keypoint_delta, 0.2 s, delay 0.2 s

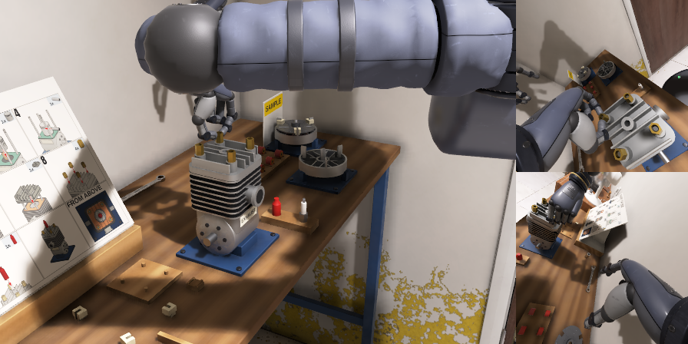R -114 288 1238, 0 100 0, -69 0 -73, 95, tips 15 -8 124, 23 100 126, 6 103 125, -10 40 66, -21 39 59. L -79 379 960, 1 100 1, -57 1 -82, 2, tips 16 -35 106, 18 -59 109, 7 -45 63, -10 -43 56, -22 -42 51. Base. Camera 1380, -1 42 91, 100 1 0

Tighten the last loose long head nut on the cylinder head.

R501499499471501470528501530t500526500i500482499m500479500r500500500l500500500 L501501498496500494504500505t500505501i499495499m500500500r500500499l501501501 B500500500
